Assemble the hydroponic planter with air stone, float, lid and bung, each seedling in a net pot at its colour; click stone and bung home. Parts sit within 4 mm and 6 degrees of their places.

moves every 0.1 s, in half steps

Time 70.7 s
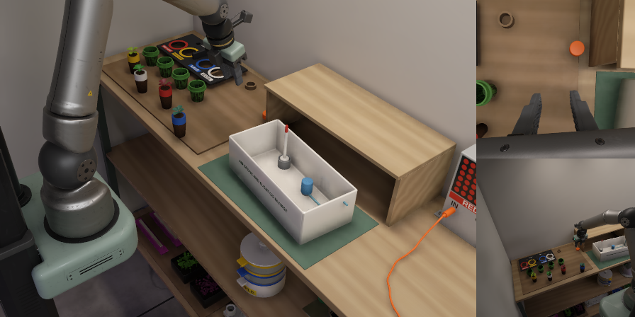C539 R499694570521596519568500427037e437594500

R451516591504504496500
R452516592505504494500
R455516592505502494500
R457516594504502496500
R459516593504502496500
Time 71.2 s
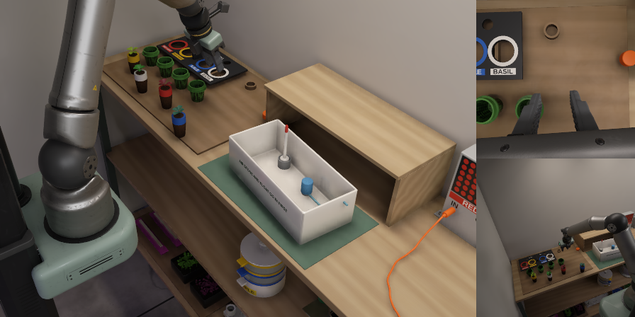C539 R485699599527594522566499425037e434600515

R461516595504502496500
R461516595506504497500
R464516595505504494500
R467516597505502494500
R467518597504502496500
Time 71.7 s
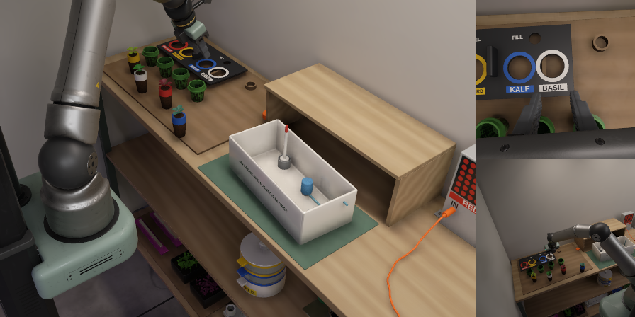C539 R476703623531592525563499423037e429612533

R470518597504504496500
R472518597504504496500
R476520593504502496500
R482520581504502496500
R485516557506500497500
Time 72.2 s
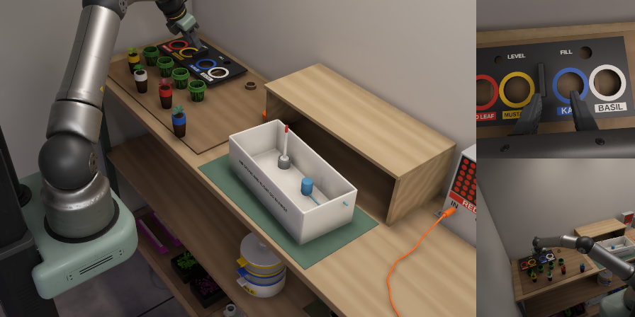C539 R468709651536590526561499421037e426634550

R494514533504500498500
R501506514
hold
hold
hold
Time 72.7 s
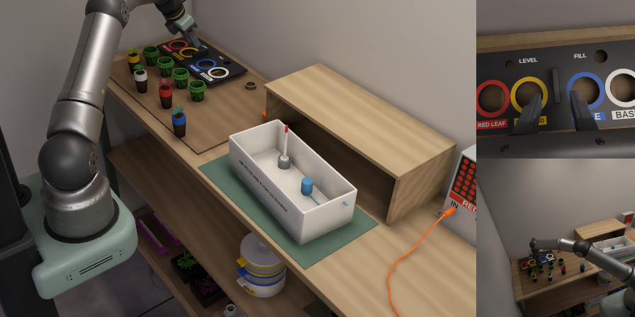C539 R467711655536589528561500421037e426638553

R506512503
R513526507
R519544512
R519550515501500499500
R516542512
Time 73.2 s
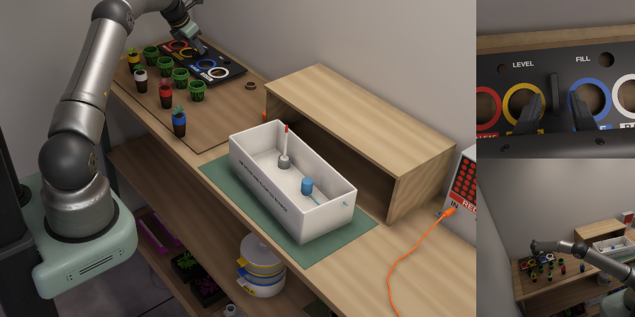C539 R470719658537589528561500421037e428645556

R512526508
R506510505500500500500
R501504501
hold
hold
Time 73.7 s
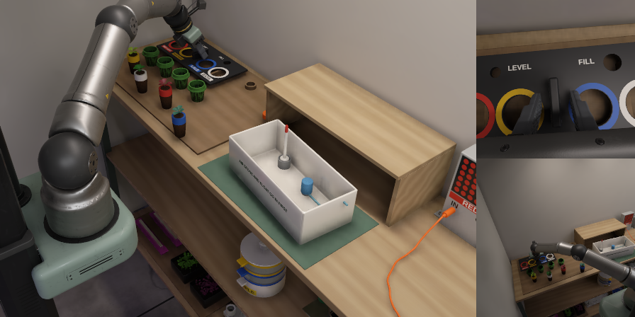C539 R472723659537589528561500421037e429649557

hold
R500500500500500500464
hold
hold
hold
R500492500
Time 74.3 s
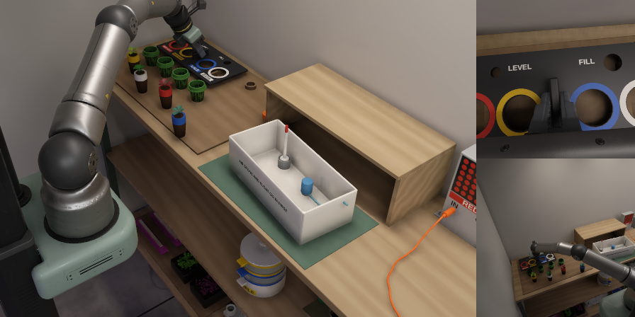C539 R472723659537588528561500421012e429649557

R500480500
R500456494
R501430484500502500500
R504416466
R509416446500502500500
